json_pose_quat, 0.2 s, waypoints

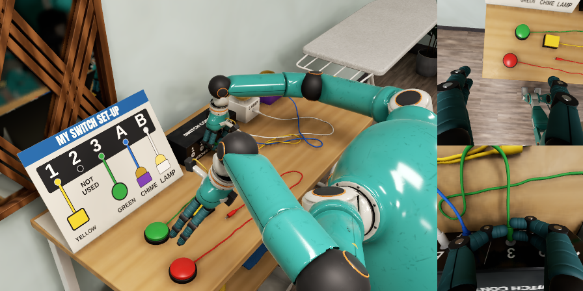R 626 -90 814, 7 0 -100, 3 100 0, 3, tips 0 -12 129, 12 7 130, -12 10 130. L 326 351 1024, 40 1 -92, 1 -100 -1, 126, tips 0 75 145, 12 -74 147, -12 -74 147. Base. Camera -131 873 1725, 49 -63 -60, -79 -61 -1
{"right": {"position": [0.626, -0.090, 0.814], "rotation": [0.034, 0.013, 0.999, 0.000], "gripper": 0.003, "thumb": [0.000, -0.012, 0.129], "index": [0.012, 0.007, 0.130], "middle": [-0.012, 0.010, 0.130]}, "left": {"position": [0.326, 0.351, 1.024], "rotation": [0.005, -0.979, -0.002, -0.202], "gripper": 0.126, "thumb": [0.000, 0.075, 0.145], "index": [0.012, -0.074, 0.147], "middle": [-0.012, -0.074, 0.147]}, "base": [0.000, 0.000, 0.000]}

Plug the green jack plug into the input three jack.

{"right": {"position": [0.634, -0.090, 0.814], "rotation": [0.034, 0.013, 0.999, 0.001], "gripper": 0.000, "thumb": [0.000, 0.002, 0.119], "index": [0.012, -0.005, 0.123], "middle": [-0.012, -0.002, 0.123]}, "left": {"position": [0.327, 0.351, 1.024]}}
